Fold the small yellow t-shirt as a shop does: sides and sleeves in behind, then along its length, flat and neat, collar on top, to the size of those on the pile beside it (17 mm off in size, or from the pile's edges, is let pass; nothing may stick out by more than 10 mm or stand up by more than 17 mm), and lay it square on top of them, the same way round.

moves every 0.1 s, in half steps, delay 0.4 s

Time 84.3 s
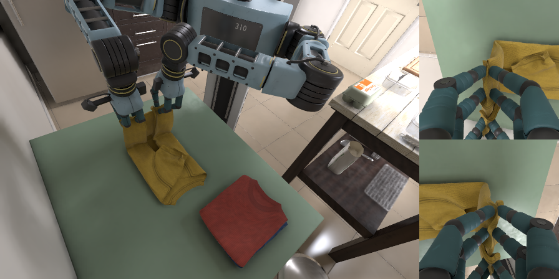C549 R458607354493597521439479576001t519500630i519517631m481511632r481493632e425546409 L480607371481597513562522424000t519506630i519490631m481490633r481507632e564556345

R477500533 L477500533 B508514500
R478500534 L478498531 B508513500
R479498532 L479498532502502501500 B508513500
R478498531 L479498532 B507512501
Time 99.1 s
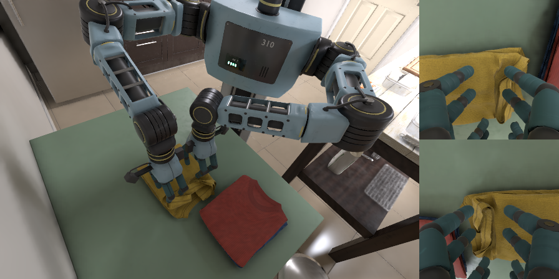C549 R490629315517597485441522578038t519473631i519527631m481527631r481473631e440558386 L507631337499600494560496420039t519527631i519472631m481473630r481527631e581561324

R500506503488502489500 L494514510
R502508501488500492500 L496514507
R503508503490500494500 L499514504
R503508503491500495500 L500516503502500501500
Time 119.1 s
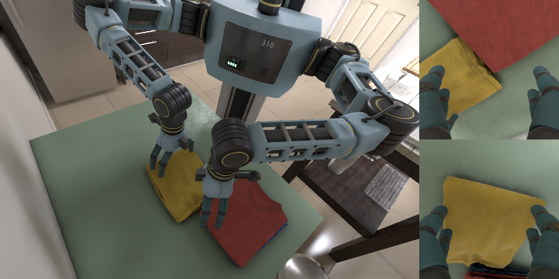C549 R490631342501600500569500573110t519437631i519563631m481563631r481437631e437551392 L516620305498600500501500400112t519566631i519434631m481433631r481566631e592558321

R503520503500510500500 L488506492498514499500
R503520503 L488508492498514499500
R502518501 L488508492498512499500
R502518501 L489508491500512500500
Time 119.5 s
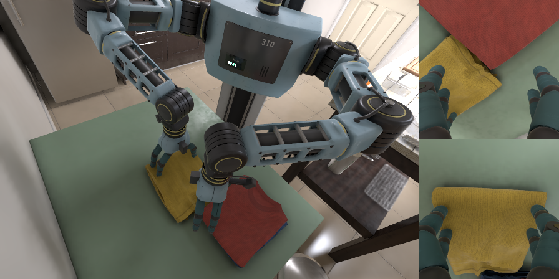C549 R490636342500600500581499559110t519437631i519563631m481563631r481437631e438552390 L513622303499600501492501400112t519566631i519434631m481433631r481566631e588559322

R502518501 L489508491500512500500
R500518503 L489508491500510500500
R500514503
L496502499
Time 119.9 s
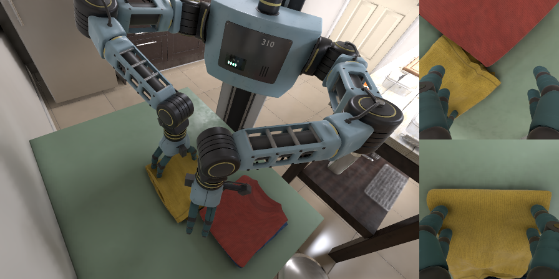C549 R491638342500600501581499558110t519437631i519563631m481563631r481437631e438554389 L511623302500600501485501401112t519566631i519434631m481433631r481566631e585560323

hold
Rr500501500 L502500501
hold
R502502501500500500500
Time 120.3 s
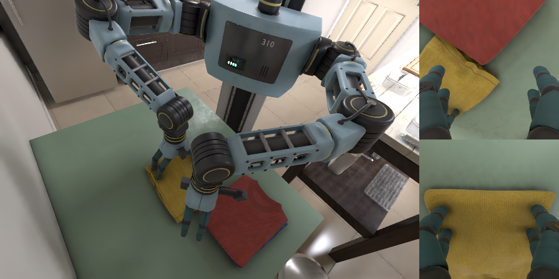C549 R490641342500600500581500558110t519437631i519563631m481563631r481436631e438555389 L510624300500600501481501402112t519566631i519434631m481433631r481566631e583561323

R500502503 L500500503
R496502507t500500499 L500502503
R492500512i500500499 L499504504
R490500518500498500500m500499500 L499504504
R486502522r500502500 L498506506497500500500
R483502525500496500500 L496508507
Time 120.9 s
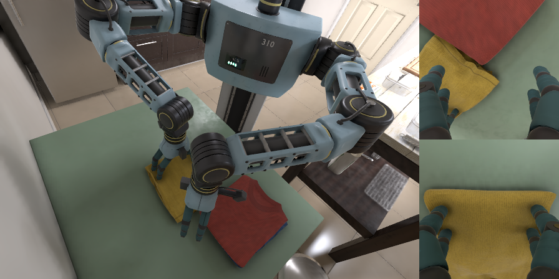C549 R490641343500600500581500558110t519437631i519563631m481563631r481436631e438555389 L510624300500600501481501402112t519566631i519434631m481433631r481566631e582561323

R482502527 L498508509
R481500528t500500501 L498510509
R481500528502496501500i500500501r500501501 L496510507
R481500528 L496510507
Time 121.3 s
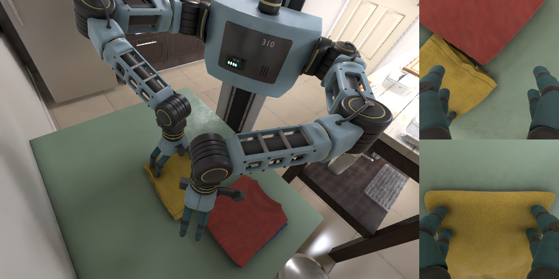C549 R488641345500600499580500559110t518437630i519563630m481563631r481437631e436555392 L509626301500600500481500402112t519566631i519434631m481433631r481566631e582561323

R482502527 L496508507
R482502524500498500500 L498508506
R483502522 L498506506
R486500519500498500500 L499506504
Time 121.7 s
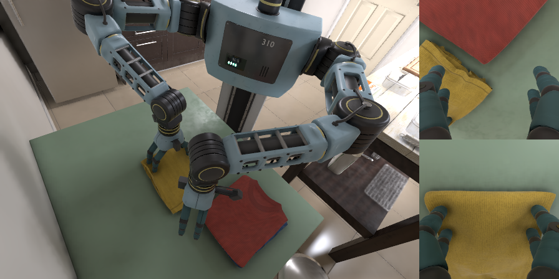C549 R485641350500600500579500561110t518437631i519563631m481563631r481437631e433555397 L508627302500600500481500402112t519566631i519434631m481433631r481566631e581562323

R491502516
R496502510503498500500
Rm500501500
Rt501500500
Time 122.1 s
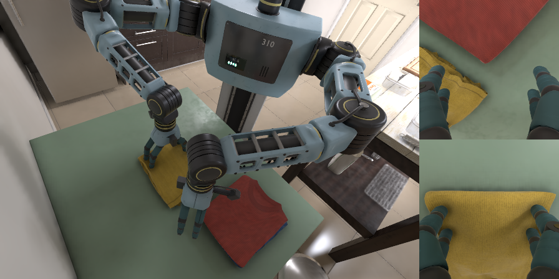C549 R482641353500600499579501562110t518437631i519563631m481563631r481437631e430555401 L507629303500600500481500402112t519566631i519434631m481433631r481566631e581563324

hold
hold
Rm500499501 L504510498497502497500
L507520495497502495500
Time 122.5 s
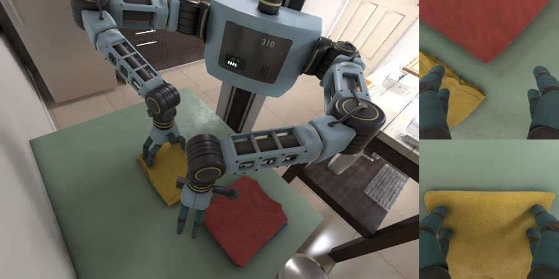C549 R481641354500600500578500562110t519437631i519563631m481564631r481437631e430555402 L507629303500600500481500402112t519566631i519434631m481433631r481566631e581563324

L508526494497500495500
L508526494497500495500
L508526494495500496500
Rm500500499 L507524495
Ri500500499 L504522498497500497500
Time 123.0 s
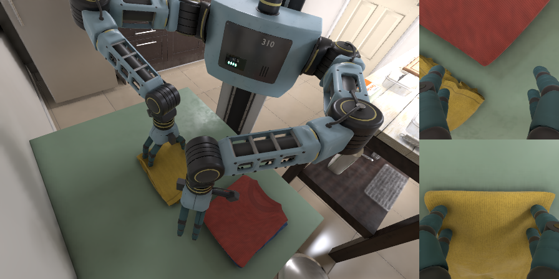C549 R481641354500600500578500563110t519437631i519563631m481563632r481437631e430555402 L508632302502600498480499402112t519566631i519434631m481433631r481566631e580564324

L503520500
L502520501
Rt500500499 L502520501
Rm500499500 L503518503
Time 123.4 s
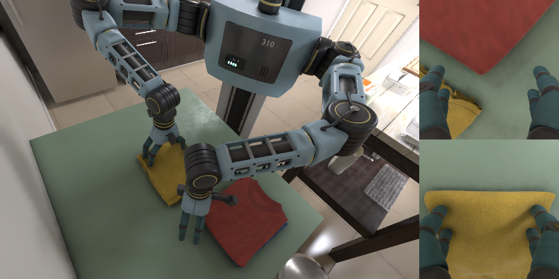C549 R481641354500600500578500563110t519437631i519563631m481563631r481437631e430555402 L509637301504600497480497402112t519566631i519434631m481433631r481566631e579566324

Ri500501500 L502516504
Rt499500500 L500512506
L498508506
Ri500500501m500500501 L496504507
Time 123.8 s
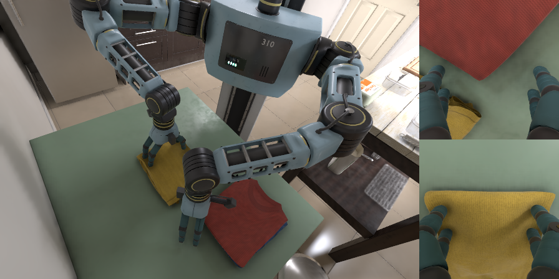C549 R481641354500600500578500563110t519437631i519563630m481563631r481437631e430555402 L509640301505600496480497402112t519566631i519434631m481433631r481566631e578568325

Rt500500501 L496502507
L496500507
L495500509
L496500510
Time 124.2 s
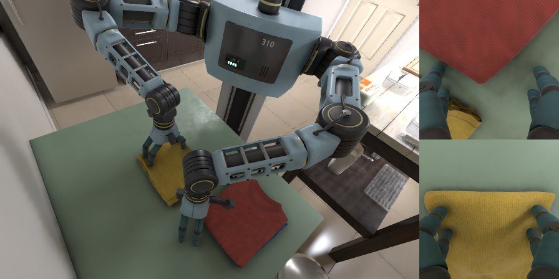C549 R481641354500600500578500563111t518437630i519563631m481563631r481437631e430555402 L509642302505600496480497402112t519566631i519434631m481433631r481566631e578568325

R500500503500500500500t501500500 L495498512
L495498512
L492498512
R502502501m500499500 L492498512
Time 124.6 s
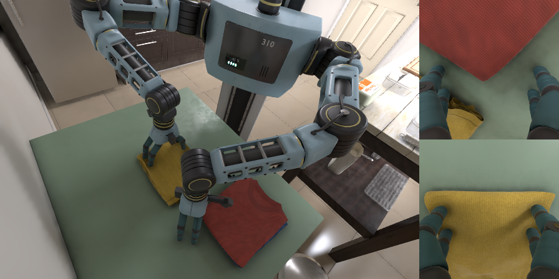C549 R481641354500600500578500562111t518437631i519563631m481563631r481437631e430555402 L508642303505600496480497402112t519566631i519434631m481433631r481566631e577569325

L491500513
L492500515
L492500515
L495498512
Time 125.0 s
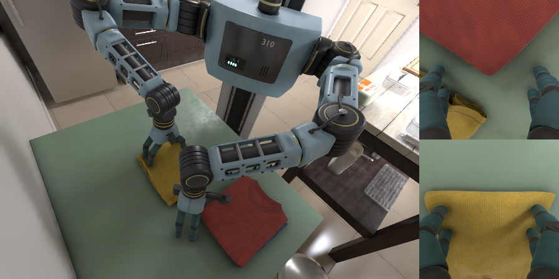C549 R481641354500600500578500562110t519437631i519563631m481563631r481437631e430555402 L506642305505600496480497402112t519566631i519434631m481433631r481566631e576569326

hold
hold
Ri500500499
Rt500501500
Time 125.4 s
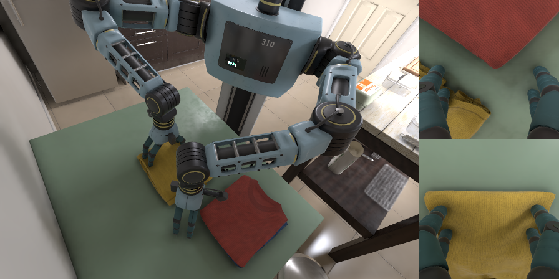C549 R481641354500600500578500562110t519437631i519563631m481563631r481437631e430555402 L505642307505600496480497402112t519566631i519434631m481433631r481566631e575569326

hold
L502500501
L502502501
L502504501
L502506501
L502506501
Rt500500499i500499501 L502506501m500501500
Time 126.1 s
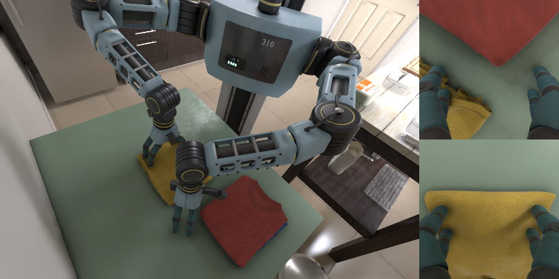C549 R481641354500600500578500562110t519437631i519563630m481563631r481437631e430555402 L505642307505600496480497402112t519566631i519434631m481433631r481566631e575569326

hold
hold
hold
Rt500500501 Lm500502501
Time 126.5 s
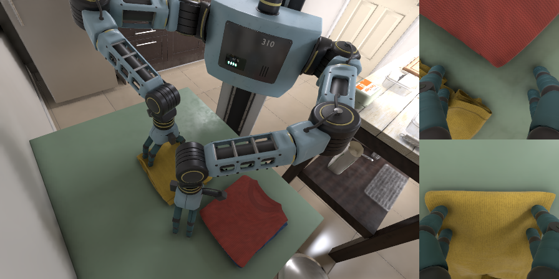C549 R481641354500600500578500562110t519437631i519563631m481563631r481437631e430555402 L505643307504600497480498402112t519566631i519434631m481433631r481566631e575569326

hold
Rt500500501m500500499
Lm500503501
hold
L502498501500500500500
Rm500500501 L502494501498500499500
L503488500496500499500m500503501
Ri500501500 L503486500
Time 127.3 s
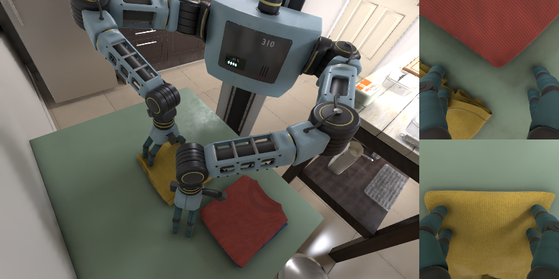C549 R481641354500600500578500562110t518437631i519563631m481563630r481437631e430555402 L505643307504600497480498402112t519566631i519434631m481433631r481566631e575569326

L505486497m500501500
L508490494m500499500
Ri500499500 L511494488
Rm500499500 L513498482m500498500
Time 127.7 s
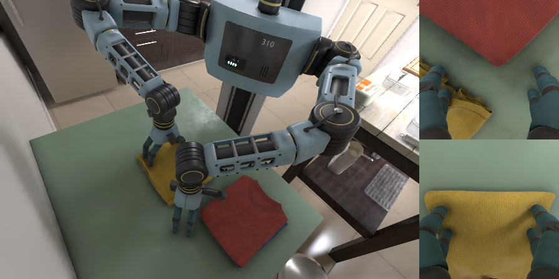C549 R481641354500600500578500562110t518437631i519563631m481563631r481437631e430555402 L505641307505600496480497402112t519566631i519434631m481436631r481566631e575568326

L514500478
L514502478
L514504481
L510506485
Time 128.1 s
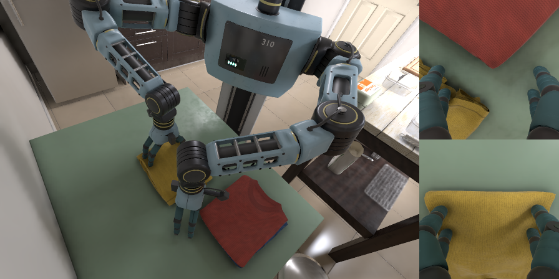C549 R481641354500600500578500562110t518437631i519563631m481563631r481437631e430555402 L506640305505600496480497402112t519566631i519434631m481434631r481566631e576568326

L508510491
L504512495
L503512497
hold
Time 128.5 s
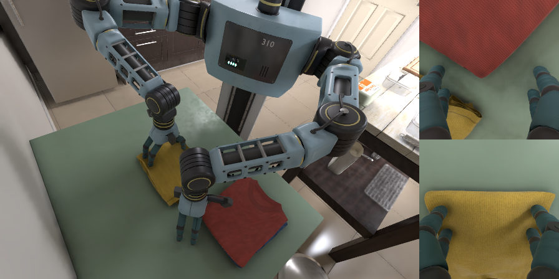C549 R481641354500600500578500562110t518437631i519563631m481563631r481437631e430555402 L508641301505600496480497402112t519566631i519434631m481434631r481566631e577568325

L502502501
Ri500501500 L499500504
Rm500500501 L498500506m500501500
L495500509
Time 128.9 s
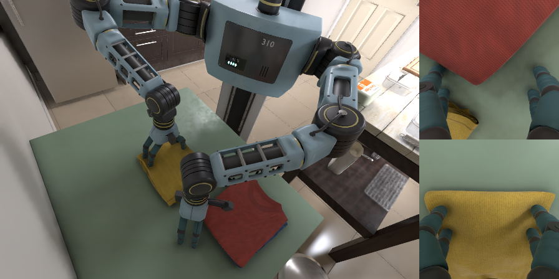C549 R481641354500600500578500562110t518437631i519563631m481563631r481437631e430555402 L508643300505600496480497402112t519566631i519434631m481433631r481566631e577569325

L494500510
Rm500499500 L494500513m500501500
L494500513
Ri500499500 L491500516
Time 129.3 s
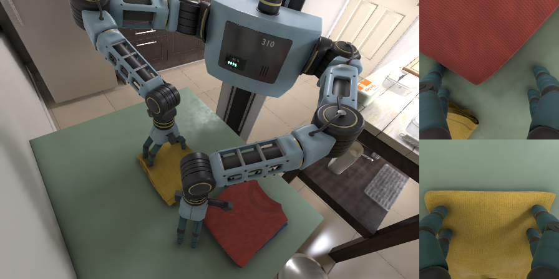C549 R481641354500600500578500562111t518437631i519564631m481563632r481437631e430555402 L508643301505600496480497402112t519566631i519434631m481434631r481566631e576569326

L490500515
L492500512
hold
Rt501500500
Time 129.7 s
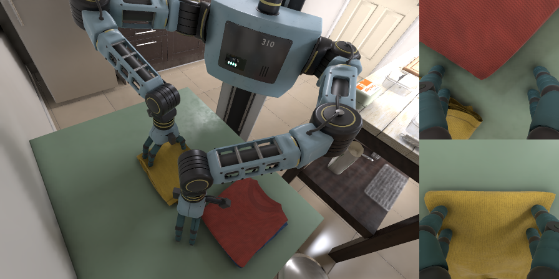C549 R481641354500600500578500562110t518437631i519563631m481563631r481437631e430555402 L507643303505600496480497402112t519566631i519434631m481434631r481566631e575569326

hold
hold
L500498503m500499500
L502496504500498500500
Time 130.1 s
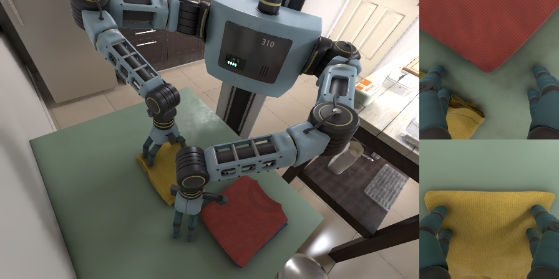C549 R481641354500600500578500562110t519437631i519563631m481563631r481437631e430555402 L505643304505600496480497402112t519566631i519434631m481435631r481566631e574570326

L500494506
hold
Rt500500499 L500496506
L500496506
Rt499500500 L499496507
Ri500500501 L498498506
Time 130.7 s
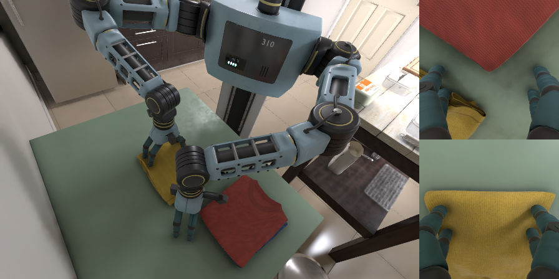C549 R481641354500600500578500562110t519437631i519563631m481563631r481437631e430555402 L505643305505600496481497402112t519566631i519434631m481434631r481566631e574569326

L496498507
L496500507
L498498509
L498500509
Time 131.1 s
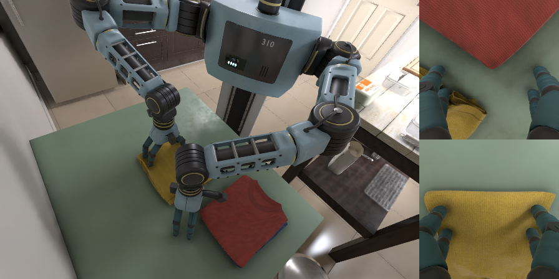C549 R481641354500600500578500562110t518437631i519563631m481563631r481437631e430555402 L505642305505600496481497402112t519566631i519434631m481434631r481566631e574569326

Ri500500499m500500499 L499498507
hold
hold
hold
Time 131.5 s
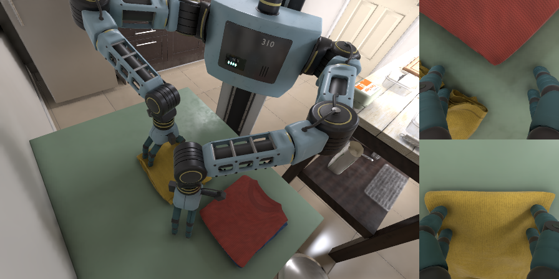C549 R481641354500600500578500562110t518437631i519563632m481563631r481437631e430555402 L504642307505600496481497402112t519566631i519434631m481434631r481566631e574569327

Rm500500501
Rt501501500
Rm500499501 L502500501
hold
L502504501
L502504501
L502506501
Rt500500501 L502506501
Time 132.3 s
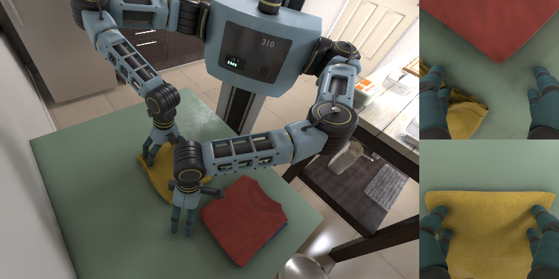C549 R481641354500600500578500562110t519437631i519563631m481563631r481437631e430555402 L504642307505600496481497402112t519566631i519434631m481434631r481566631e573569327

L503506500
L502506501m500501500
hold
hold
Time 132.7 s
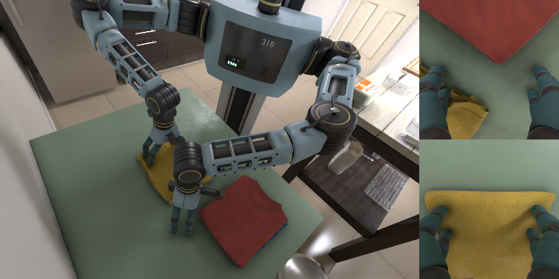C549 R481641354500600500578500562110t519437631i519563631m481563631r481437631e430555402 L504643307505600496481497402112t519566631i519434631m481433631r481566631e573570327

Ri500500501 L502498501500500500500m500502501
hold
Rt500500499 L503496503497500500500m500502501
L503494503m500502501
L503492503
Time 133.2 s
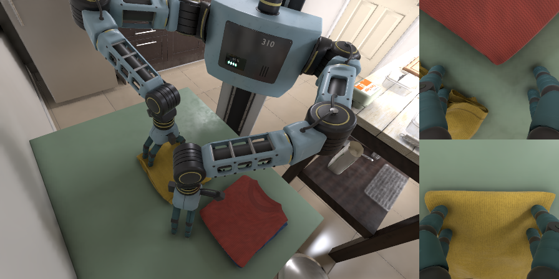C549 R481641354500600500578500562110t519437632i519563631m481563631r481437631e430555402 L504643307505600497481498402112t519566631i519434631m481433630r481566631e573570327

L502490501
L502490501499500502500m500499500
Ri500500499
hold
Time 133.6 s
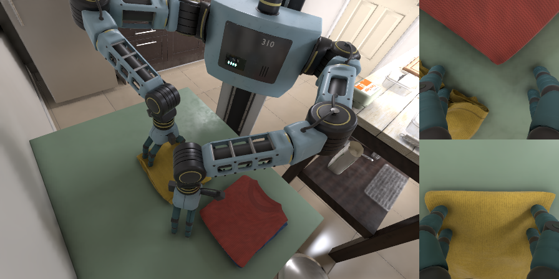C549 R481641354500600500578500562110t519437631i519563632m481563631r481437631e430555402 L504643307505600496481497402112t519566631i519434631m481435631r481566631e574569327

hold
hold
Rt499499501 L500498503
L498498506
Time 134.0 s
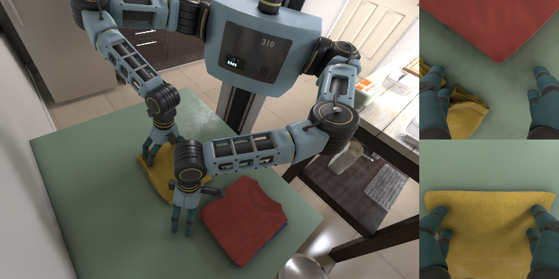C549 R481641354500600500578500562110t519437631i519563631m481563631r481437631e430555402 L504641307504600496481497402112t519566631i519434631m481434631r481566631e574569326

Ri500499500 L499498507501502498500
L499500507
hold
Rt501500499 L500502503
L500504503
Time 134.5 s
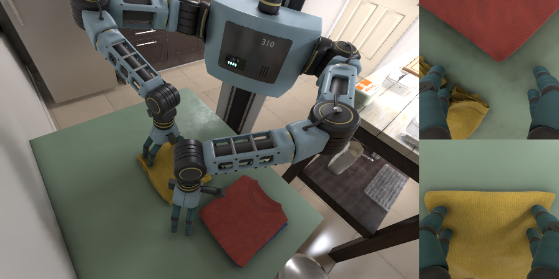C549 R481641354500600500578500562111t518436632i519563631m481563631r481437631e430555402 L503641308505600496480497402112t519566631i519434631m481434631r481566631e574569327

Rt501500499i500500501 L502506501
L502504501
hold
L502500501
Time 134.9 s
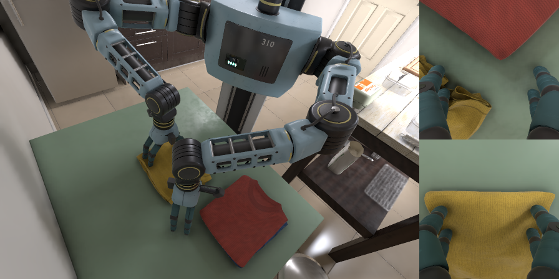C549 R481641354500600500578500562110t518437631i519563631m481563631r481437631e430555402 L503642308505600496480497402112t519566631i519434631m481434631r481566631e573569327

hold
Rt500501500
hold
L502500501
Rm500499501 L502502501
Rt500500501 L502504501m500501500
L503506500
Ri500500499m500499500 L503506500
hold
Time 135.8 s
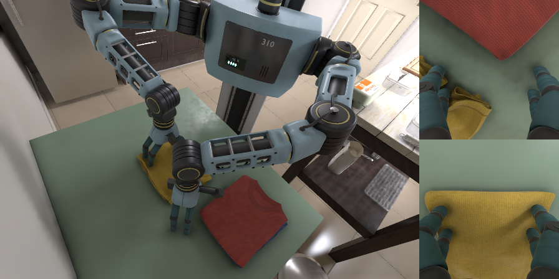C549 R481641354500600500578500562110t519437631i519563631m481563631r481437631e430555402 L503643308505600496480497402112t519566631i519434631m481434631r481566631e573569327

hold
L503504503
Lm500503501
hold
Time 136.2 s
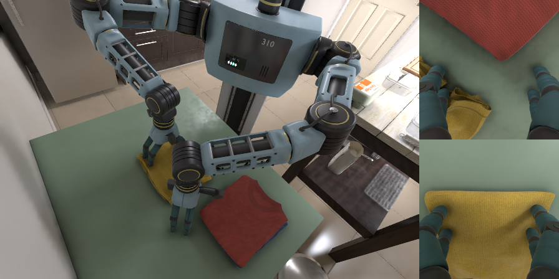C549 R481641354500600500578500562110t519437631i519563631m481563631r481437631e430555402 L503643308505600497480498402112t519566631i519434631m481433630r481566631e573570327

L502504501
Ri500500501 Lm500503501
L502504501497500500500
hold
Rt500500499 Lm500504502
hold
R499502504
R498500506
R496500507
R495500509 Lm500505502
R495502509
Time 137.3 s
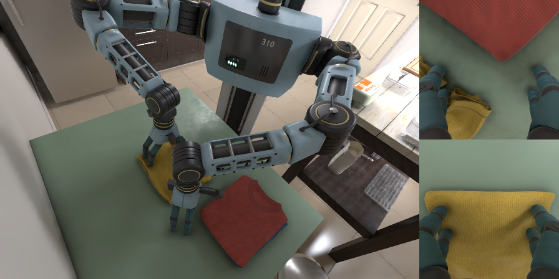C549 R481641354500600500578500562110t519437631i519563631m481563631r481437631e430555402 L503643308505600497480498402112t519566631i519434631m481433631r481566631e573570327

R494502510t500500501
R495500512m500500499
R495500512 Lm500505502
R492500512i500500499 Lm500506502
